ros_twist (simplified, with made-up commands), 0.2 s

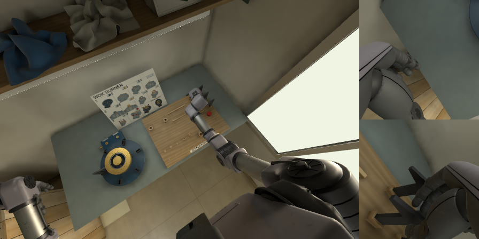R 553 -386 120, 0 -45 -89, 100 -1 0, 27, tips 15 26 124, 22 68 125, 5 68 125, -11 40 66, -27 38 59. L 410 524 292, -54 21 -81, -84 -13 52, 96, tips 15 12 123, 26 -105 124, 5 -106 125, -16 -106 122, -40 -102 103. Base. Camera 208 -29 943, 31 -19 -93, -53 -85 0

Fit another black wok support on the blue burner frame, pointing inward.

right_twist: {linear: {x: 0.000, y: 0.001, z: -0.022}, angular: {x: 0.00, y: 0.00, z: 0.00}}
right_gripper: {position: 0.026}
right_thumb: {thumb_x: 0.000, thumb_y: 0.000, thumb_z: 0.000}
right_index: {index_x: 0.000, index_y: 0.000, index_z: 0.000}
right_middle: {middle_x: 0.000, middle_y: 0.000, middle_z: 0.000}
right_ring: {ring_x: 0.000, ring_y: 0.000, ring_z: 0.000}
right_little: {little_x: 0.000, little_y: 0.000, little_z: 0.000}
left_twist: {linear: {x: 0.000, y: 0.000, z: 0.000}, angular: {x: 0.00, y: 0.00, z: 0.00}}
left_gripper: {position: 0.096}
left_thumb: {thumb_x: 0.000, thumb_y: 0.000, thumb_z: 0.000}
left_index: {index_x: 0.000, index_y: 0.000, index_z: 0.000}
left_middle: {middle_x: 0.000, middle_y: 0.000, middle_z: 0.000}
left_ring: {ring_x: 0.000, ring_y: 0.000, ring_z: 0.000}
left_little: {little_x: 0.000, little_y: 0.000, little_z: 0.000}
cmd_vel: {linear: {x: 0.000, y: 0.000}, angular: {z: 0.00}}
